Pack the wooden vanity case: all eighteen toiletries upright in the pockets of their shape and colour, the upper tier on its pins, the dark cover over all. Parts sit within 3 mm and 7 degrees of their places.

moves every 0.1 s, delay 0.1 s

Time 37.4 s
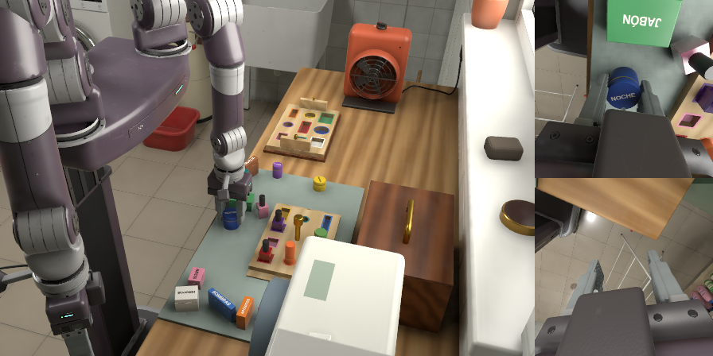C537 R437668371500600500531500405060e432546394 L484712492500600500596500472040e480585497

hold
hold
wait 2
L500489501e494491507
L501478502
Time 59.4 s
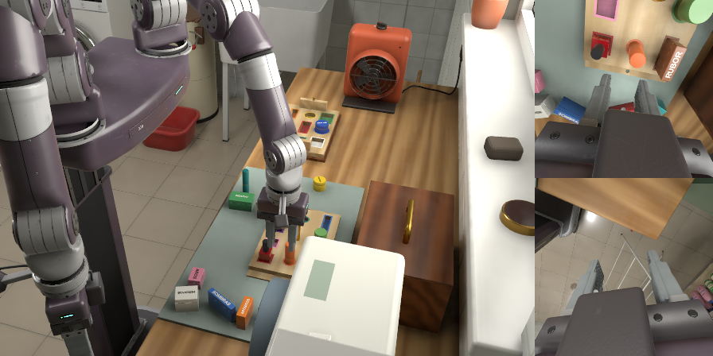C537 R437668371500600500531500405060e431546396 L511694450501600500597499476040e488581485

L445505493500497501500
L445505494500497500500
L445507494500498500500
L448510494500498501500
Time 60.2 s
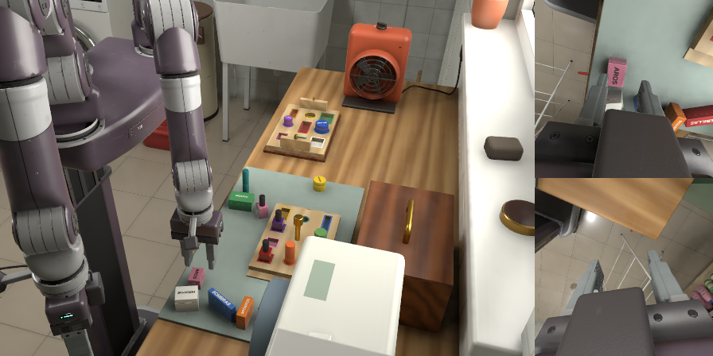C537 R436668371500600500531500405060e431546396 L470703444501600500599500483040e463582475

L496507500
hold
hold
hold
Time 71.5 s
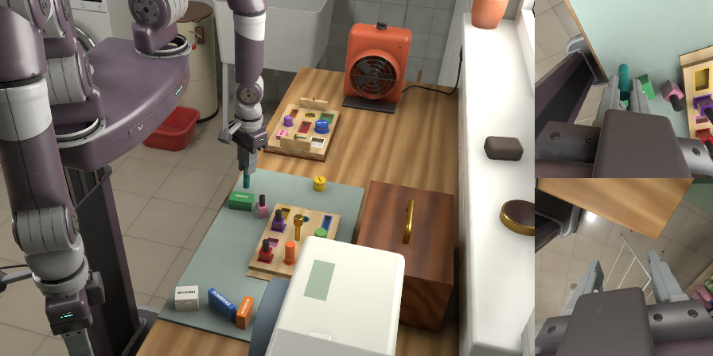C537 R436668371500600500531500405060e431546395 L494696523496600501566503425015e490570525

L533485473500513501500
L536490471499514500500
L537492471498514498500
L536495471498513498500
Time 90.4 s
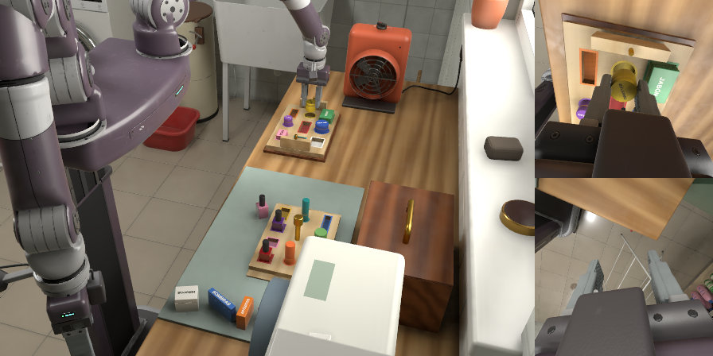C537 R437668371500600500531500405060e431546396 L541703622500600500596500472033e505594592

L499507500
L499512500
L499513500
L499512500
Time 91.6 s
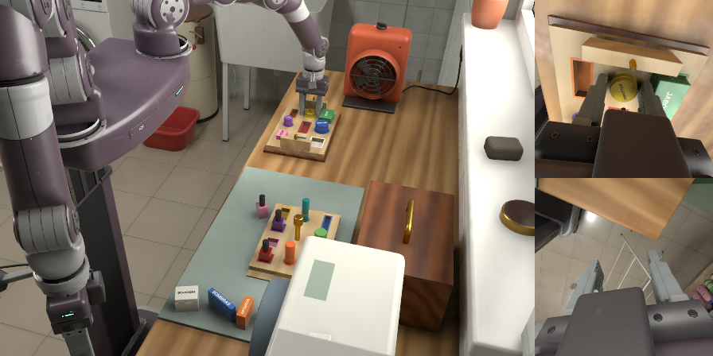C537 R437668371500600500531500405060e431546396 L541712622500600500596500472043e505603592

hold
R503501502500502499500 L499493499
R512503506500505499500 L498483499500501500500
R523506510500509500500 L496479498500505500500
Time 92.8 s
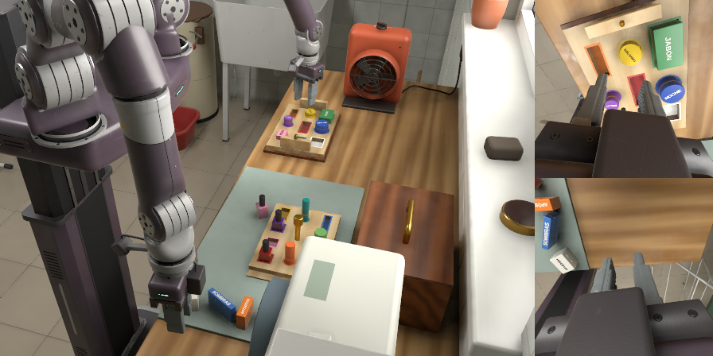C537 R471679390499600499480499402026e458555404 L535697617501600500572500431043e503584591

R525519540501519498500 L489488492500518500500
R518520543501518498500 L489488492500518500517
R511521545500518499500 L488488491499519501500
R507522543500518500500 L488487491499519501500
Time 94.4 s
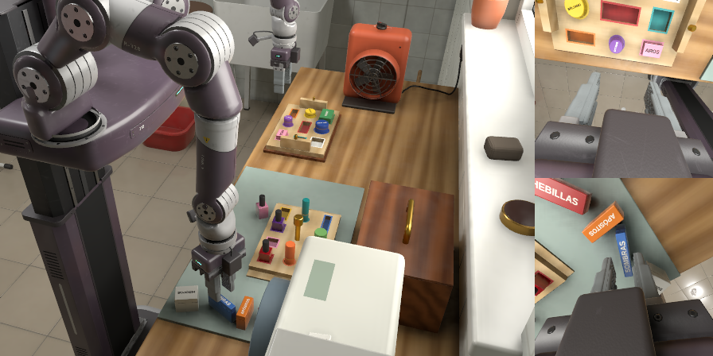C537 R484702424500600500432500427026e479575427 L516678603500600500466500406060e494558584

Re480502508 L488489491499519500500
Re480502508 L488489491500519501500
Re480502508 L488489491500519501500
Re480502508 L488489491500518500500
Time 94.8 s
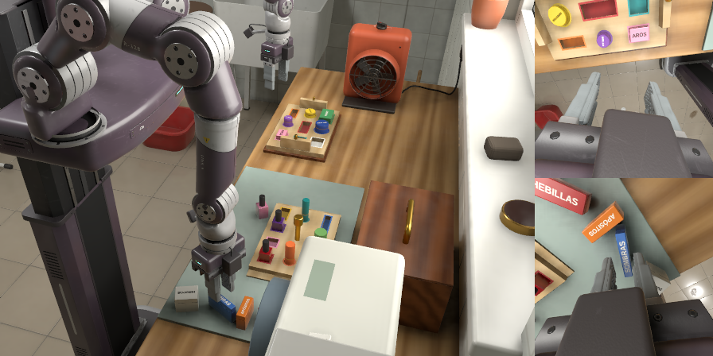C537 R484702424500600500432500427026e479575427 L512673599500600500440500420060e491552582

Re480502508 L489490492500517500500
Re480502508 L490491493500514500500
Re480502508 L492493494500511500500
Re480502508 L495495496500507500500
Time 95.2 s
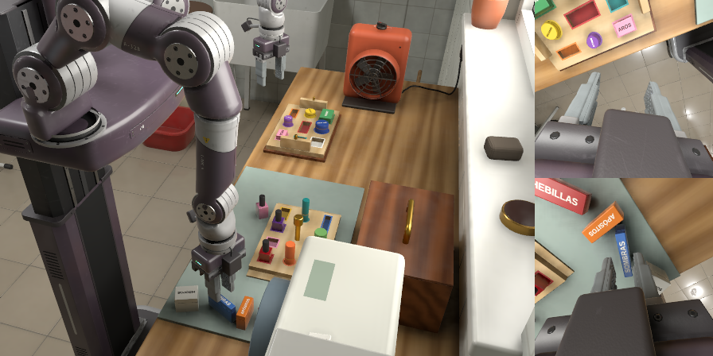C537 R484702424500600500432500427026e479575427 L508670596500600500423500436060e488548579

Re480502508
Re480502508
Re480502508
Re480502508
Re480502508
Re480502508
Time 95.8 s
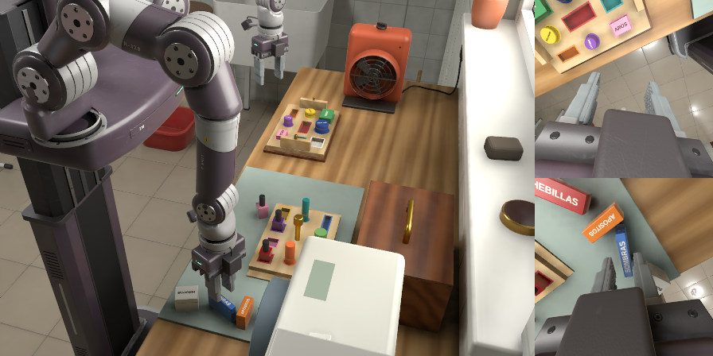C537 R484702424500600500432500427026e479575427 L507669595500600500420500439060e487547578

R499500498
Re480503506
Re480502507
Re480502508
Re480502508
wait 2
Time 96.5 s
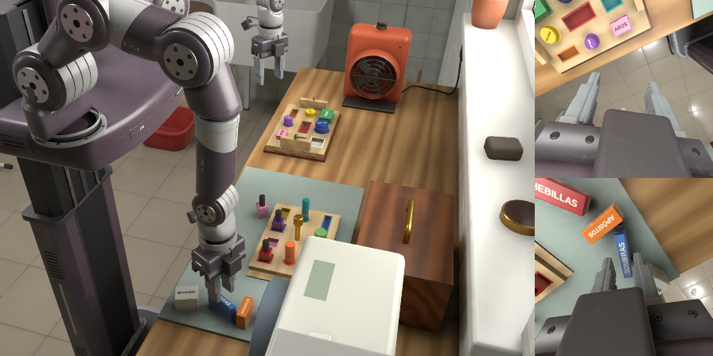C537 R484702424500600500432500427026e479575426 L507669595500600500421500439060e487547578

R499509499
R499518499
R498520499
R498516500
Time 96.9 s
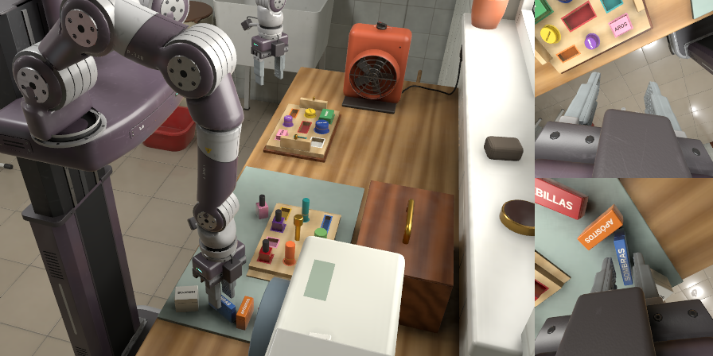C537 R484707424500600500432500427026e480579426 L507669595500600500421500439060e487547578

R499509500
hold
hold
R498499500500500500474
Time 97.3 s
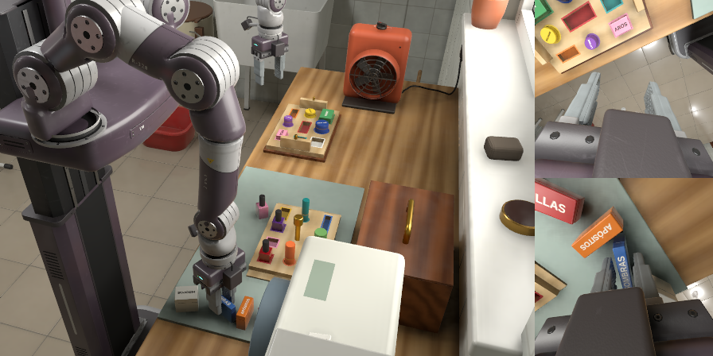C537 R484710424500600500432500427026e481584426 L507669595500600500421500439060e487547578

hold
R499500499
hold
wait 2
R499490500
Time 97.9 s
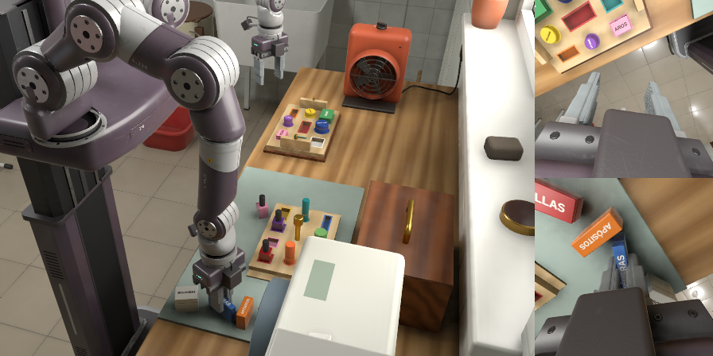C537 R484710424500600500432500427012e481584426 L507669595500600500421500439060e487547578

R500478500500501500500
R503467504500504500500 L498499500
R508461510500507500500
R517463520501512500500
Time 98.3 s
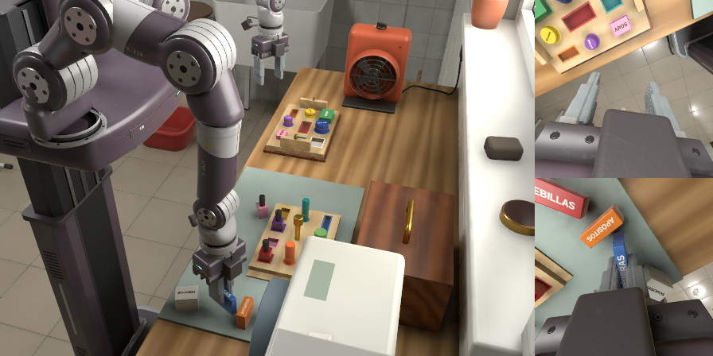C537 R484702424500600499430500429012e480575427 L507669595500600500420500439060e487547578

R526470529501515501500e501476530
R532478535501516501500
R535483536500516500500
R535487538501517500500
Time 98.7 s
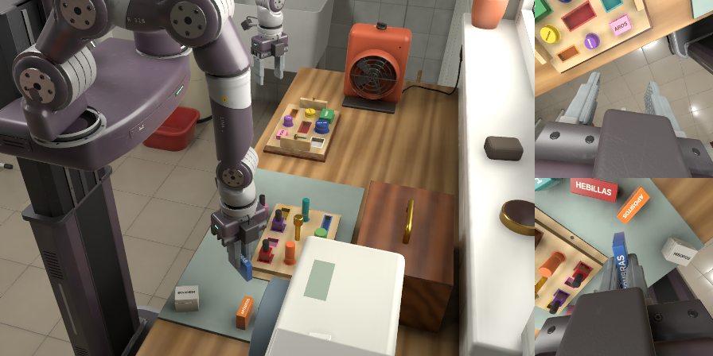C537 R495689435499600499417499444012e480564439 L507669595500600500421500439060e487547578

R535490539501517499500
R534492539501517499500
R535494539501517500500
R535495540501516500500
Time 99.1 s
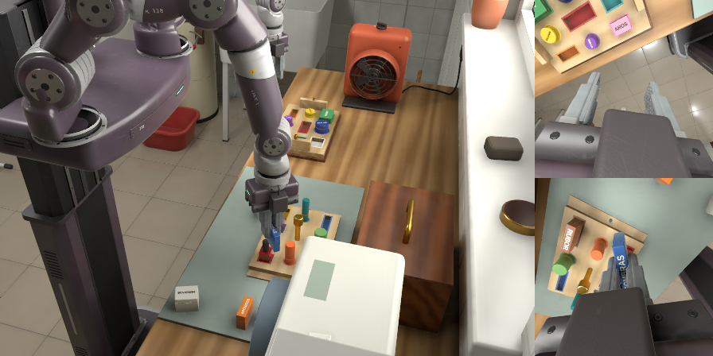C537 R510684452499600499406499467012e483563453 L507669595500600500421500439060e487547578

R535497539501516499500
R535501539501517499500
R534505539501517499500
R534511538501517499500
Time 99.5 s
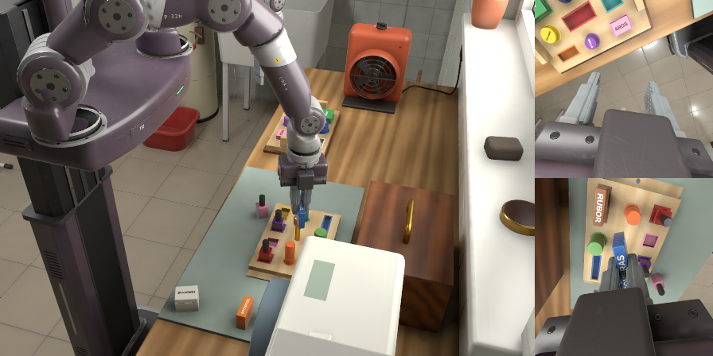C537 R526683468499600499400499491012e487569463 L507669595500600500421500439060e487547578

R531518535501516499500
R525527529501515499500
R518532520501514499500
R509530511501511498500
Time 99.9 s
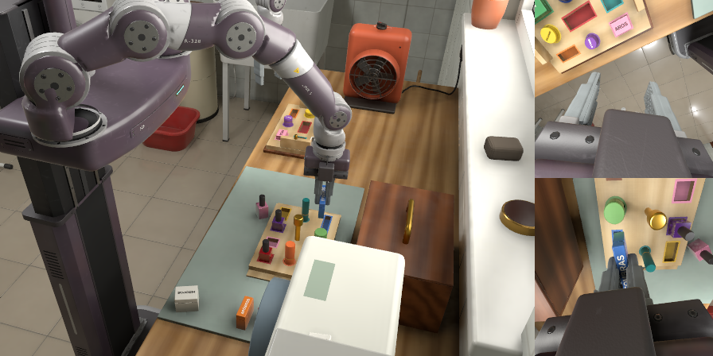C537 R540691483498600500401498515012e491586471 L507669595500600500421500439060e487547578

R503523504500508498500
R500512501500504499500
R499504500
hold
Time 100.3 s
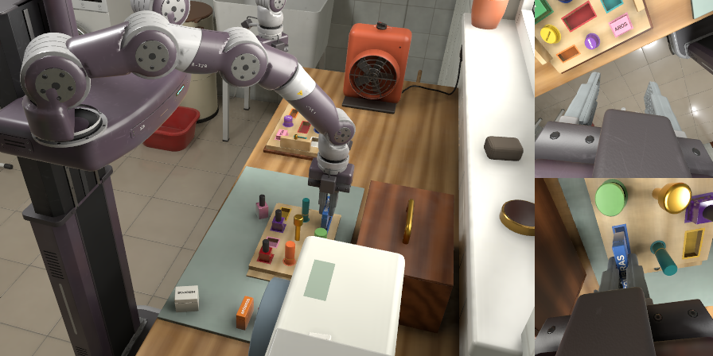C537 R542701486499600500404499527012e492598473 L507669595500600500420500439060e487547578

hold
R499506499
R499512499
R499513499
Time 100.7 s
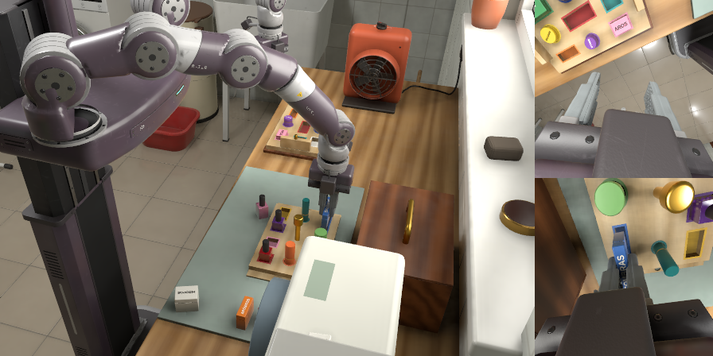C537 R543702486499600500404500527012e492600473 L507669595500600500421500439060e487547578

R499510500
R498509500
R498508499
R499504499
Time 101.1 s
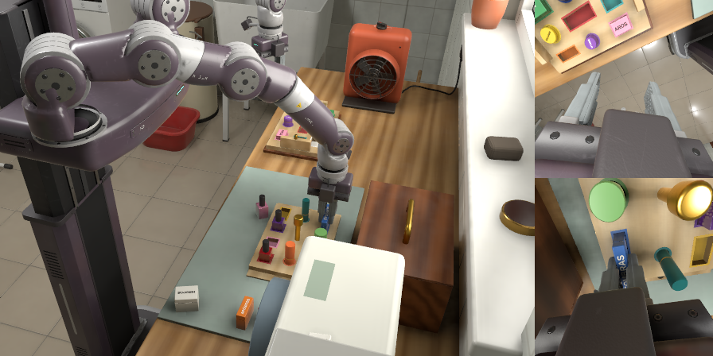C537 R543708486499600500404499527012e492606473 L507669595500600500421500439060e487547578

hold
hold
R499500500501500500510
hold
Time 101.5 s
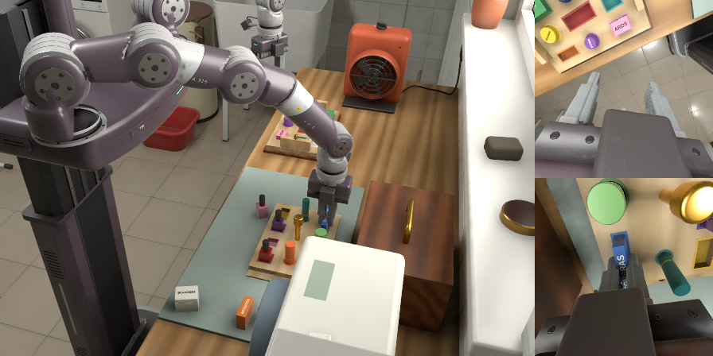C537 R543709486500600500404500527012e492607473 L507669595500600500421500439060e487547578

hold
hold
R498493499
R498484498
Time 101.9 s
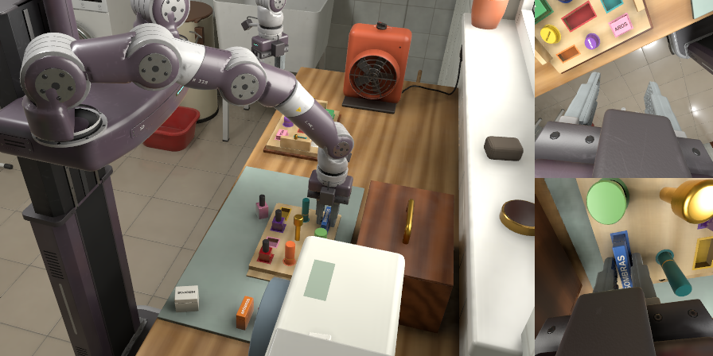C537 R543709486499600500404499527022e492607473 L507669595500600500421500439060e487547578

R498476490
R496473476500498500500
R494475463499496500500
R493482453499496500500
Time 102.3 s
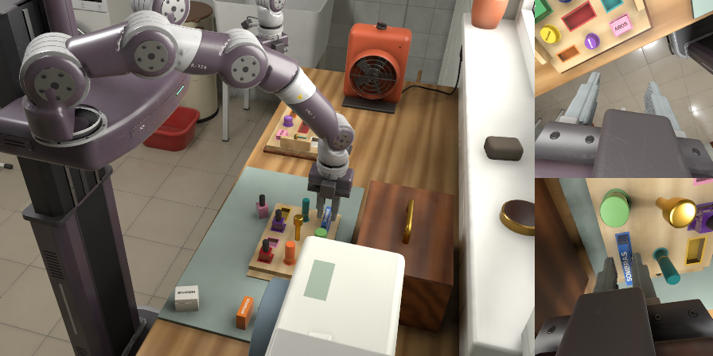C537 R542701482500600501403500526022e492596470 L507669596500600500421500439060e487547578

R492489449500496500512
R491493447500496500500
R492496447499496500500
R492498447499496501500
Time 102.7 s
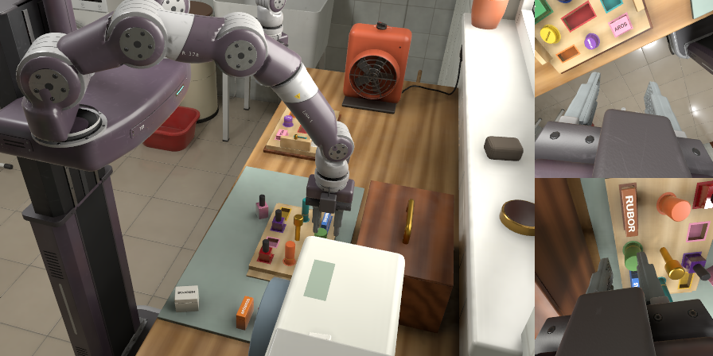C537 R539695461501600501402500520034e493586458 L507669595500600500420500439060e487547578

R492498447499496501500
R491499447500496500500
R491499447500495500500
R491498447499495500500
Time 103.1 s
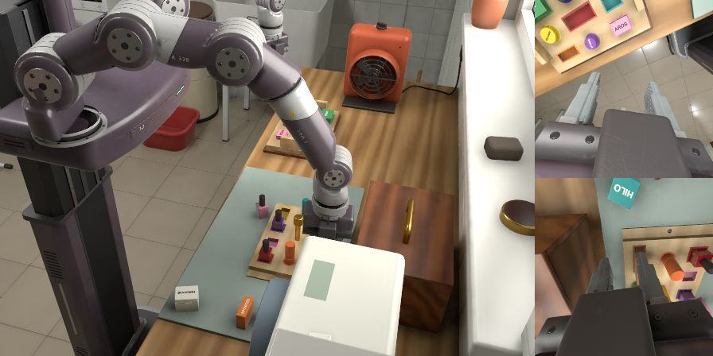C537 R535695438500600501401500514034e492584443 L507669595500600500420500439060e487547578

R492498449499496500500
R493499453499497500500
R494500459499497500500
R495502470
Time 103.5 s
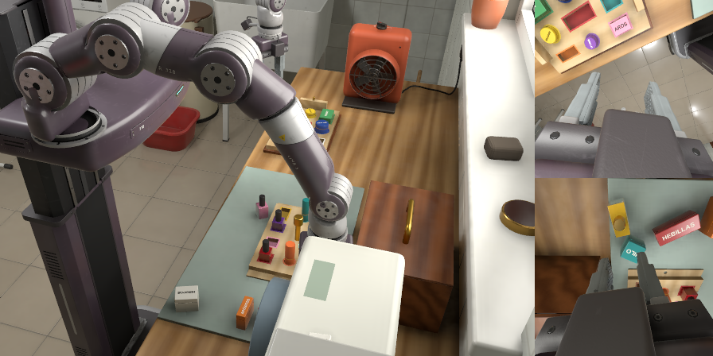C537 R532694417500600501400500508034e490584430 L507669595500600500421500439060e487547579

R496502482499499500500
R498501492
hold
R499499500500500500500
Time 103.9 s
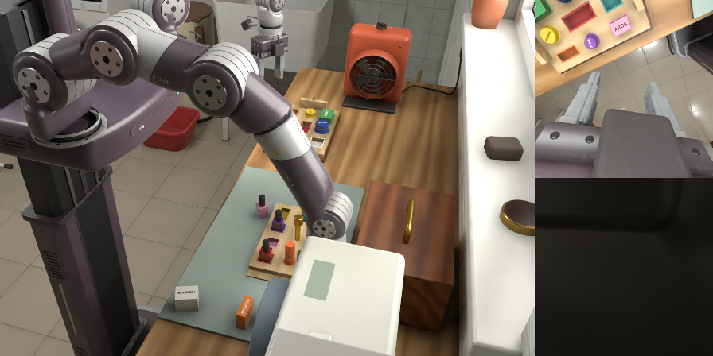C537 R531695408500600500400500506034e488586425 L507669595500600500421500439060e487547579

hold
hold
R499513499
R498525499500499500500
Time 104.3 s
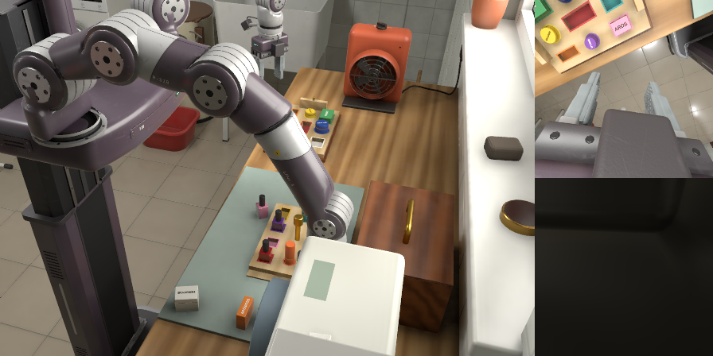C537 R531696408500600500400500506034e489586425 L507669595500600500421500439060e487547579

R498525499
R499519499
R499515500500500499500
R498511500
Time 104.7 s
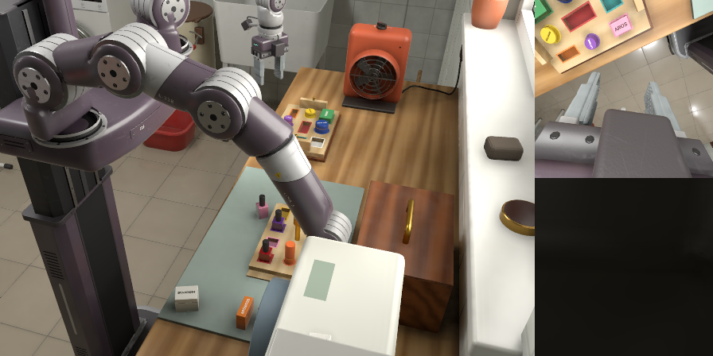C537 R531706408499600500400499505034e489595424 L507669595500600500420500439060e487547578

R499506500
hold
hold
R499499499500500500466
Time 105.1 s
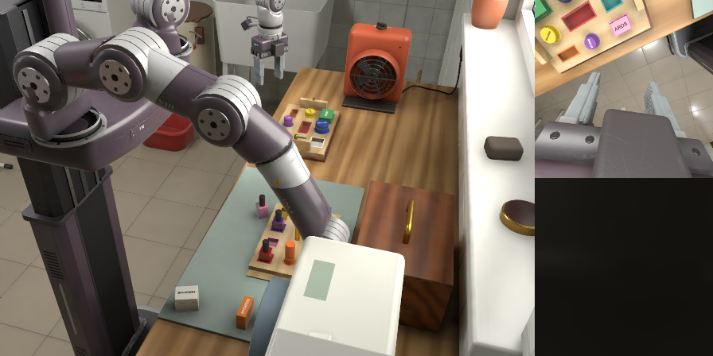C537 R531709408500600500400500505034e489598425 L507669595500600500421500439060e487547579

hold
hold
hold
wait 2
R499488500
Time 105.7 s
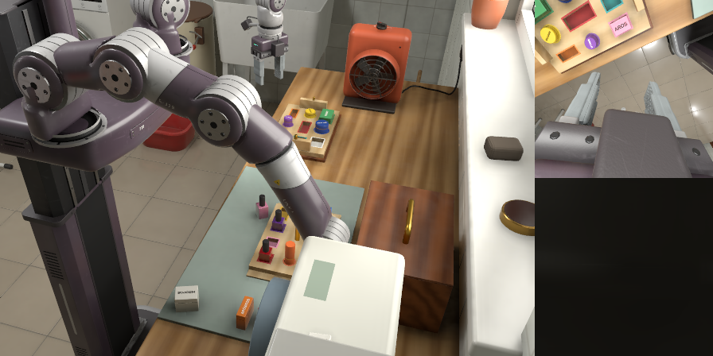C537 R531709408499600500400499505020e489599424 L507669595500600500421500439060e487547579

R499477502
R497467510500501500500
R495462521500503500500
R493463533500503501500
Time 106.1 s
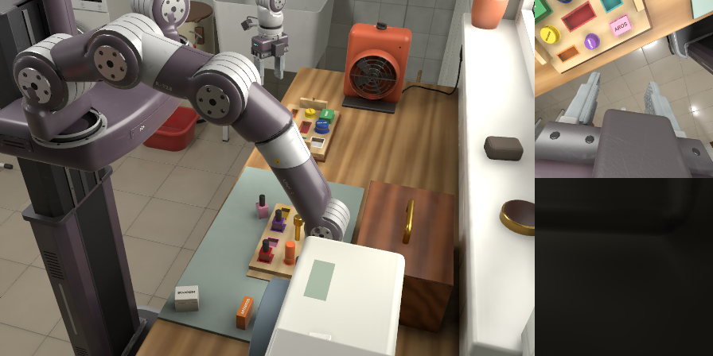C537 R530698411501600499400501506020e489590426 L507669595500600500421500439060e487547579

R492469542501503501500
R491476548501504501500
R491481550501504501500
R490484552501503501500
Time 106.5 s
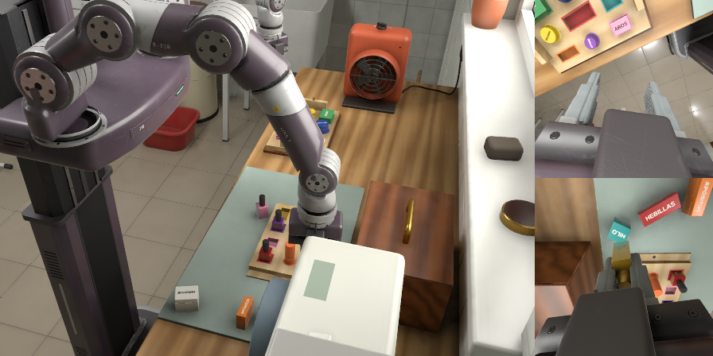C537 R528686429500600499401500511020e488574436 L507669595500600500421500439060e487547579

R489487553501503500500
R490490553501504500500
R489492553501504501500
R489495554501503501500
